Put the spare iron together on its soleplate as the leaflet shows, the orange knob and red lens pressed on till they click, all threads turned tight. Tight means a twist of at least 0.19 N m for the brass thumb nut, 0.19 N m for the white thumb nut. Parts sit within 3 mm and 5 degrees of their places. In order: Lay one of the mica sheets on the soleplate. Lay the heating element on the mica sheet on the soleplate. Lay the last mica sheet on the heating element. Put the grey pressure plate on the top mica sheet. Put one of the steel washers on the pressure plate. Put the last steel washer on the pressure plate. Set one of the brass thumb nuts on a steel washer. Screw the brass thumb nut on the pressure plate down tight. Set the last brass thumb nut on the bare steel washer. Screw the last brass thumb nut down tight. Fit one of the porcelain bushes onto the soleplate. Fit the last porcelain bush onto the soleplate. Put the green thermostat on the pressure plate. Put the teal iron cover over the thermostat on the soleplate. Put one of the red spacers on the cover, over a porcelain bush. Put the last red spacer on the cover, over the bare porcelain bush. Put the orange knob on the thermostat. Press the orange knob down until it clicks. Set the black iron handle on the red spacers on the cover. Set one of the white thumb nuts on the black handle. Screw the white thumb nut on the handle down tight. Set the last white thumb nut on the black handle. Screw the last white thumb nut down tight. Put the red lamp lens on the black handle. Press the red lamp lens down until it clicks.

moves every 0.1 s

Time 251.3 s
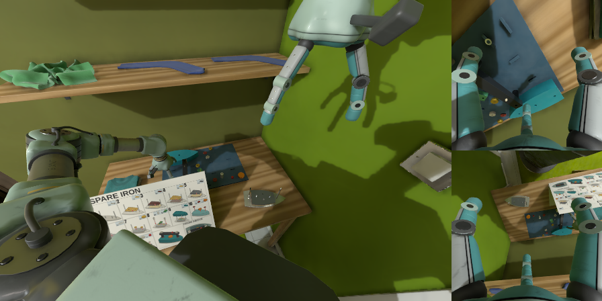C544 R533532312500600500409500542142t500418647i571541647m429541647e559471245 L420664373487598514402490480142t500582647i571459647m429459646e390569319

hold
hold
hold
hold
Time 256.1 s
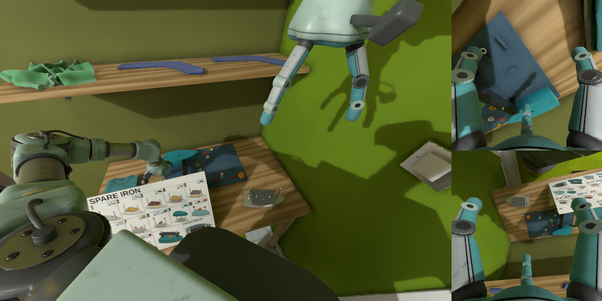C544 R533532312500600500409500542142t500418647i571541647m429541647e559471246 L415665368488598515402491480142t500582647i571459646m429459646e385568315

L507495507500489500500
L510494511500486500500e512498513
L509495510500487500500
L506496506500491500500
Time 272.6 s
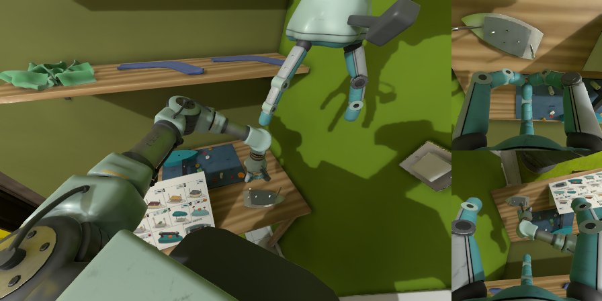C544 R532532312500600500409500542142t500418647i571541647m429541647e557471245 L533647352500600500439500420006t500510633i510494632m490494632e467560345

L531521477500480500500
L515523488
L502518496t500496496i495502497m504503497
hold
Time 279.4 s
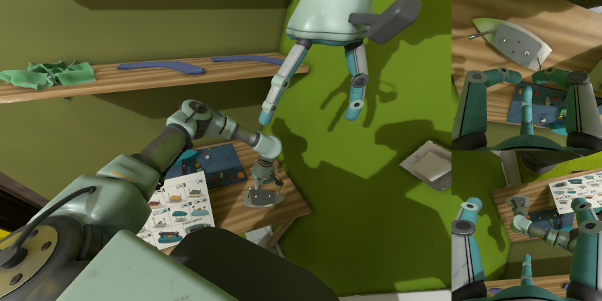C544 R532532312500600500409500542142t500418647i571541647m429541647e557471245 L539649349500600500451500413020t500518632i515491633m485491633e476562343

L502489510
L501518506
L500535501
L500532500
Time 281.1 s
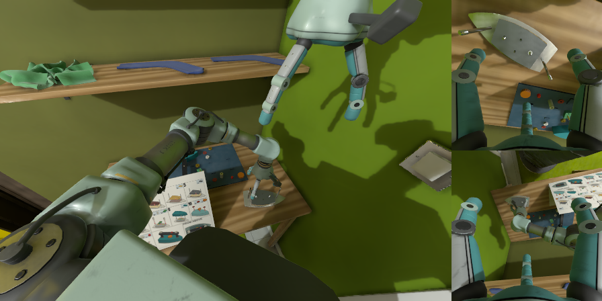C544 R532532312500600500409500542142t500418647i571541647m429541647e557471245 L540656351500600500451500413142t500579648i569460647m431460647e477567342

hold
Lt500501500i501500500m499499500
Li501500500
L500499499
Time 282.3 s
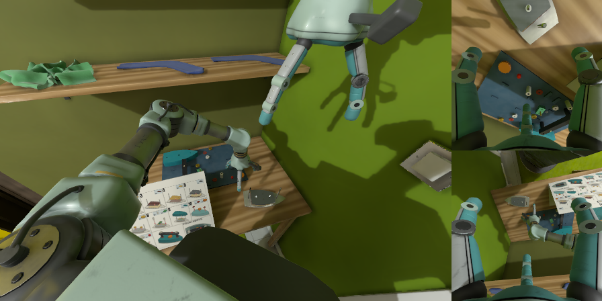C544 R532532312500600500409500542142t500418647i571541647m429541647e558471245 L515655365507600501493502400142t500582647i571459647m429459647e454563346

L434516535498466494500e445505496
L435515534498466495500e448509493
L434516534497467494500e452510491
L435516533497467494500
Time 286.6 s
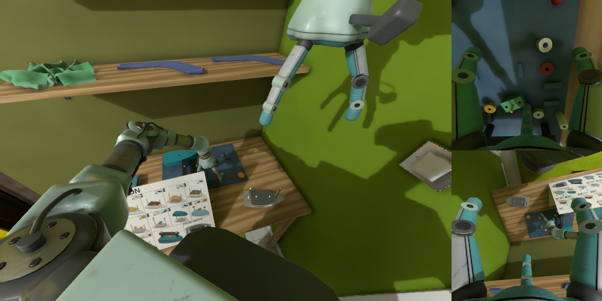C544 R532532312500600500409500542142t500418647i571541647m429541647e558471245 L480677385518598504564491424142t500582647i571459647m429459647e431578341

L507501490
L508501492
L510501492m502501501
L510501493
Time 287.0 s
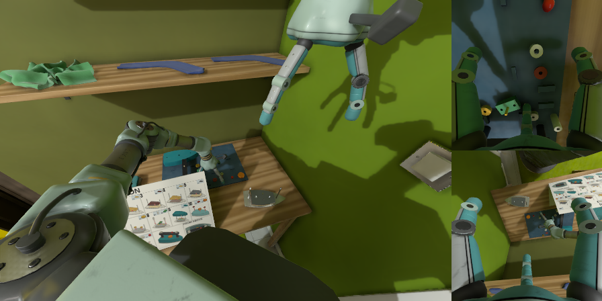C544 R532532312500600500409500542142t500418647i571541647m429541647e558471245 L483677382518598503564491424142t500582647i571459647m429459647e432577341

L511501494m502501500
L510501495
L510501496m502502500
L510501497
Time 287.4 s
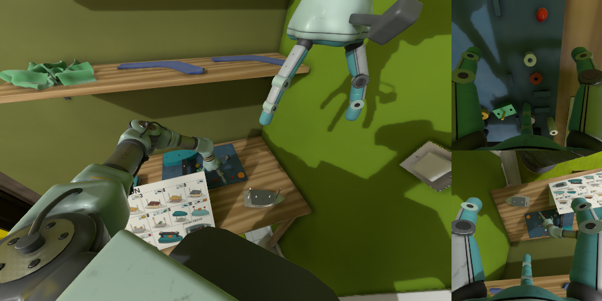C544 R532532312500600500409500542142t500418647i571541647m429541647e558471245 L486677381518598503564491424142t500582647i571459647m429459646e433577341

L509501497
L509501497m502501501
L508500497
L507498498
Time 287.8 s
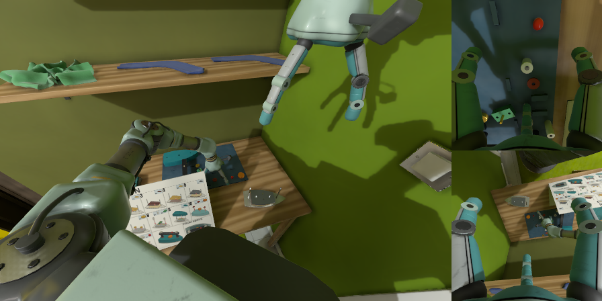C544 R532532312500600500409500542142t500418647i571541647m429541647e558471245 L489677380518598503564491424142t500582647i571459647m430459646e435577342

L505495498
L503485499m500500501
L501476499m499499500
L500472499
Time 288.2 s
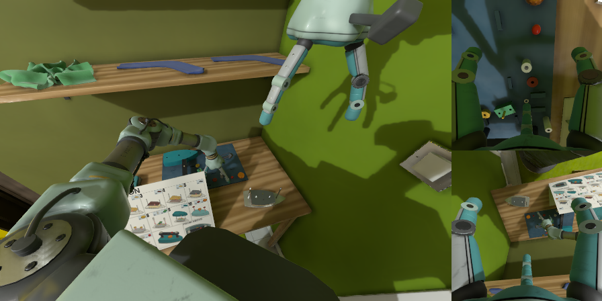C544 R532532312500600500409500542142t500418647i571541647m429541647e558471245 L490672380519598504564490424142t500582647i571459647m430459647e434575342

L500474498m499499499
L500483498
hold
hold
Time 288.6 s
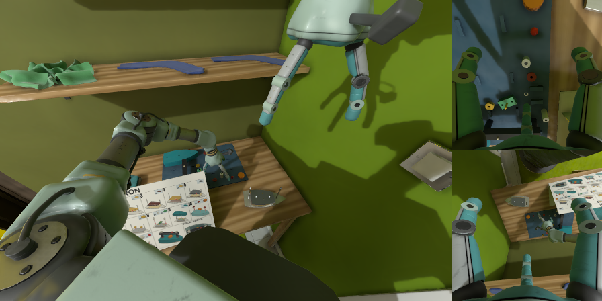C544 R532532312500600500409500542142t500418647i571541647m429541647e558471245 L490666380519598504564490424142t500582647i571459647m429459646e432570342

hold
hold
hold
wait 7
L500490498t500496500i496502500m504503500
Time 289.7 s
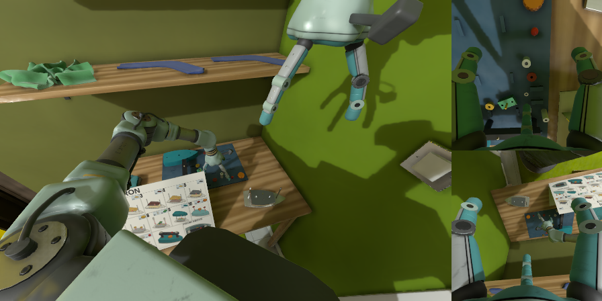C544 R532532312500600500409500542142t500418647i571541647m429541647e558471245 L490666380519598503564490424142t500582647i571459647m429459646e432570342

L499480498t500488500i490506500m511507500
L491473497501505503500t500488500i490506500m511506500
L481474495501510506500t500491500i491505500m510506500e489478500
L471477493501516509500t500494500i491505500m510506500e486477498
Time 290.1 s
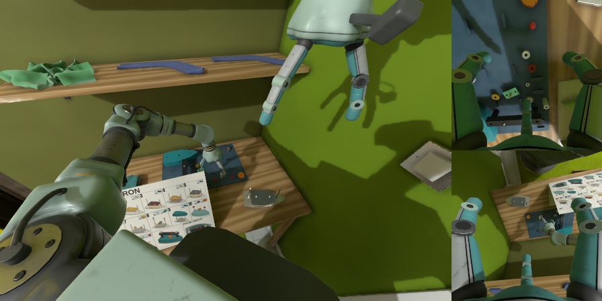C544 R532532312500600500409500542142t500418647i571541647m429541647e558471245 L486658379515599503559494419119t500568647i559466647m442467647e428565342

L465481492500519510500t500495500i491505500m510506500
L463489491499520511500t500495500i491505500m510506500
L465498491499519511500t500493500i491505500m510506500
L475511493499514508500t500492500i491505500m510506500
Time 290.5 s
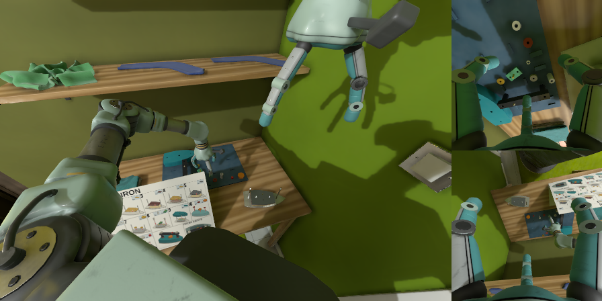C544 R532532312500600500409500542142t500418647i571541647m429541647e558471245 L473655377503600501539499408096t500560647i548472647m455474647e423560341

L485522495500509505500t500492500i490506500m510506498
L493531497t500492499i490506497m510506493
L498532498t500492499i490506493m510506489
L500530499t500491500i490506489m511506489
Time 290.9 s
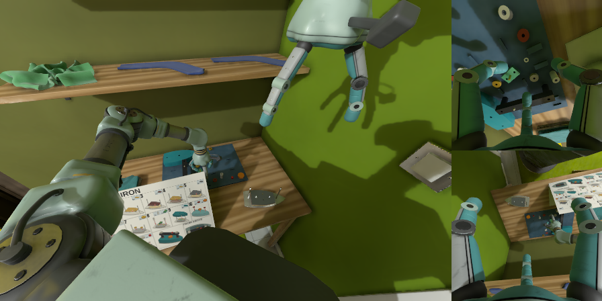C544 R533532312500600500409500542142t500418647i571541647m429541647e558471245 L470665376500600500534500406068t500550646i534480642m468482638e424565341

L501526499500500500500t500488495i490506488m510506492
L501517499t500488492i490506492m510505496
Lt500489489i491505497m508505499
Lt500488491i491505499m509505500
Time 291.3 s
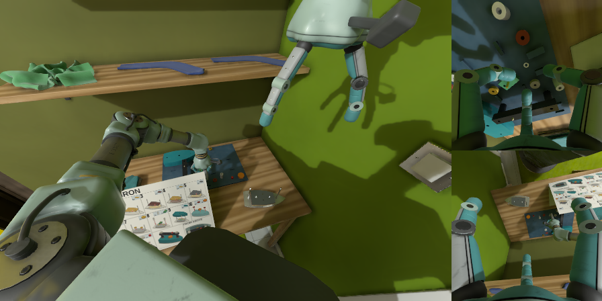C544 R533532312500600500409500542142t500418647i571541647m429541647e558471245 L470670376500600500534500406040t500535637i523487633m480488633e426570341

Lt500490494i491505500m504502500
Lt500493498i495503500m504502500
Lt500495499i496502500
Lt500496500m502501500
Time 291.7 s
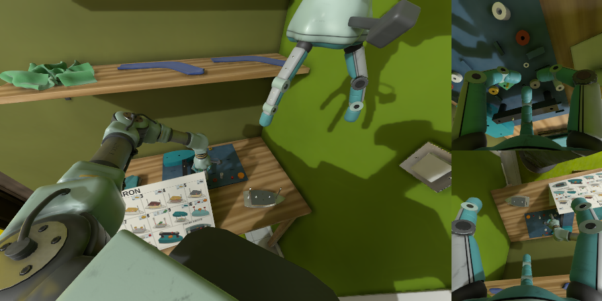C544 R533532312500600500409500542142t500418647i571541647m429541647e558471245 L470670376500600500534500406025t500525633i516491633m484491633e426570341

Lt500495500
Lt500494500
Lt500494500
Lt500498499i496502498m504502498
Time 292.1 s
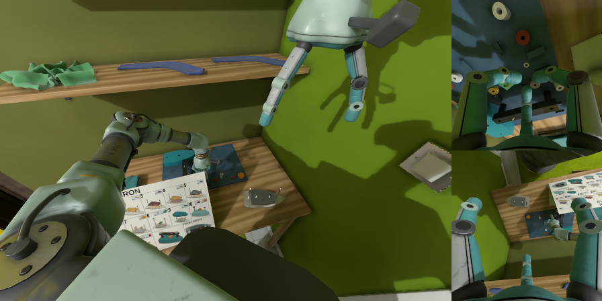C544 R532532312500600500409500542142t500418647i571541647m429541647e558471245 L470670376500600500534500406019t500518633i515491633m485491633e426570341

L500501498t500499500i500501500m501500500
L500509499t500499500i501500500
L499520499m498499501
L499531499m499500500
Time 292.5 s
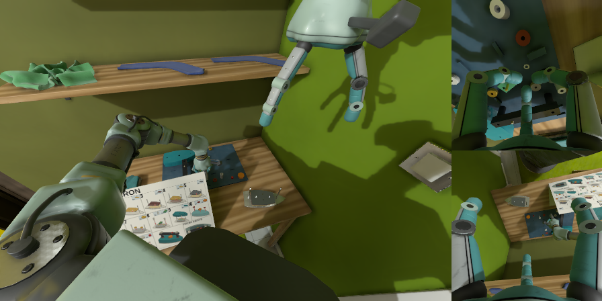C544 R532532312500600500409500542142t500418647i571541647m429541647e558471245 L470674377500600500534500406018t500517633i515492632m486491633e427571341

L499536499
L500533499
L500526499
L501515499
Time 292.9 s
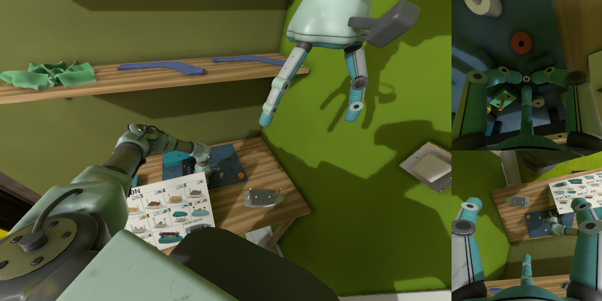C544 R532532312500600500409500542142t500418647i571541647m429541647e558471245 L470685377500600500534500406018t500517633i515492633m486492632e431580340

L500507499
hold
hold
hold
Lt500498500i498501500m502501500
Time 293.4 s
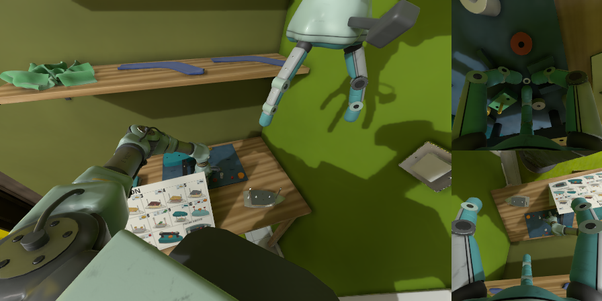C544 R532532312500600500409500542142t500418647i571541647m429541647e558471246 L470685377500600500534500406018t500517632i515492632m486492632e431581340

Lt500495500i496502500m504502500
hold
Lt500496500i496502500m504502500
Lt500496501i496502501m504502501
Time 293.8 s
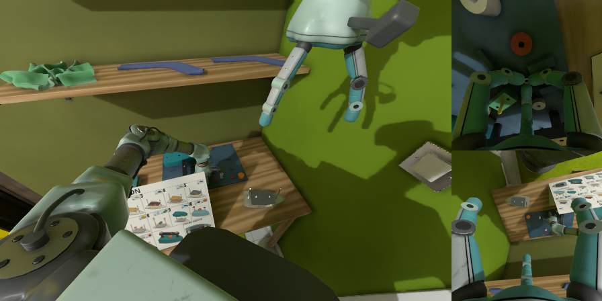C544 R532532312500600500409500542142t500418647i571541647m429541647e558471246 L470685377500600500534500406007t500511632i511494632m490494632e431581340

Lt500496501i496502501m504502501
Lt500501500i499500500m500501500
Lt500499498i497502497m503502497
Lt500497496i495503495m505503495
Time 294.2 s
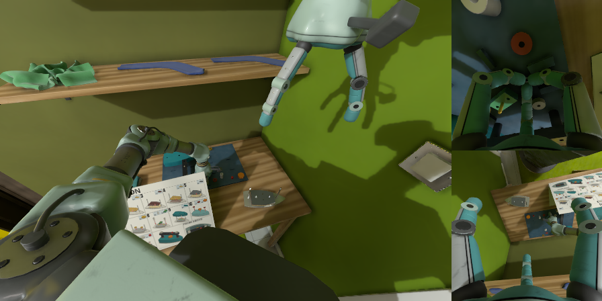C544 R532532312500600500409500542142t500418647i571541647m429541647e558471246 L470685377500600500534500406006t500511632i510495633m491495632e431581340

hold
L500500498
L500498498t500496498
L500496498
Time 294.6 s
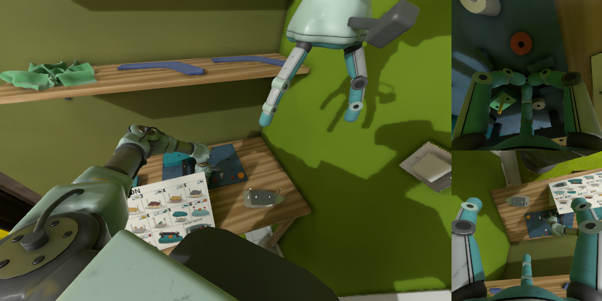C544 R532532312500600500409500542142t500418647i571541647m429541647e558471245 L470685377500600500534500406006t500511632i510495632m491495632e431581340

L501493499
L501490499
L500485499
L500481498e496483504
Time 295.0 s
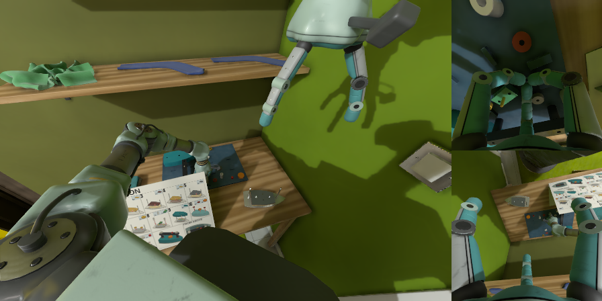C544 R532532312500600500409500542142t500418647i571541647m429541647e558471245 L470681377500600500534500406006t500511633i510495632m491495632e430579340

L500479499
L500480498
L500485499
hold
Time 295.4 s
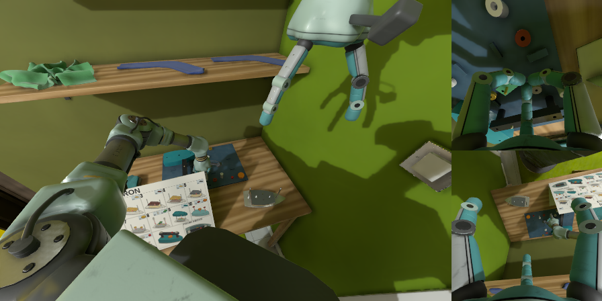C544 R533532312500600500409500542142t500418647i571541647m429541647e558471245 L470675377500600500534500406006t500511633i510495632m491495632e428572341

hold
hold
L508497495500506501500
L516493491500513501500
L529487486500524500500
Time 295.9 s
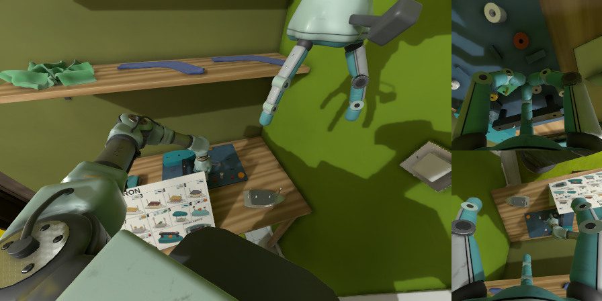C544 R533532312500600500409500542142t500418647i571541647m429541647e558471245 L472673376500600500529500404006t500511633i510495632m491495632e429572341

L537483482500532500500
L545480478500538500500
L549478476500542500500
L550477476500543500500
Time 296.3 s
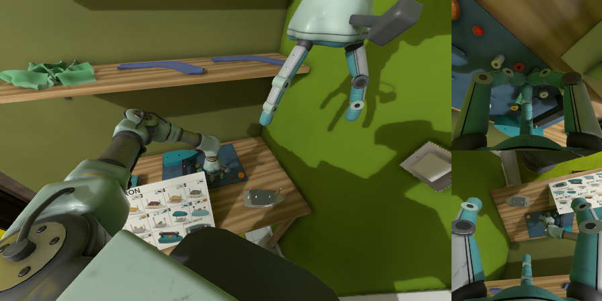C544 R533532312500600500409500542142t500418647i571541647m429541647e558471245 L486667369500600500487500401006t500511633i510495632m491495632e434569343

L551477476500544500500
L551477476500544500500
L551477475500544500500e535489505
L550477475500544500500e537488504
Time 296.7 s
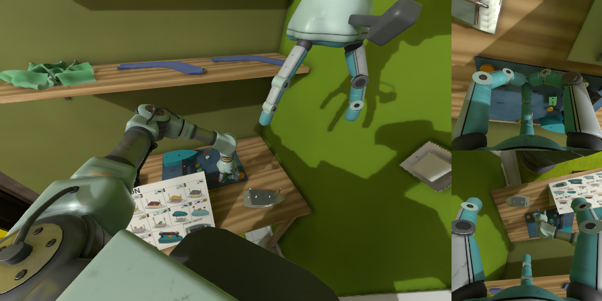C544 R532532312500600500409500542142t500418647i571541647m429541647e558471245 L503659361500600500438500421006t500511633i510495632m491495632e444566345

L550477475500543500500
L547479476499540500500
L542481479500536500500
L533486484500528500500
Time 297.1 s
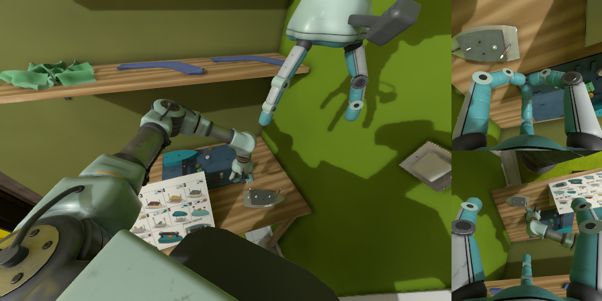C544 R532532312500600500409500542142t500418647i571541647m429541647e557471245 L520651354500600500408500460006t500511633i510495632m491495632e457563346

L523490488500520500500
L513495493500511500500
hold
hold
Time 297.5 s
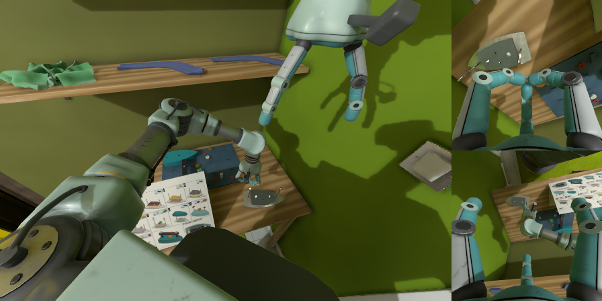C544 R532532312500600500409500542142t500418647i571541647m429541647e557471245 L526648351500600500403500478006t500511633i510495632m491495632e462562345

hold
hold
hold
B501500495
B504499481
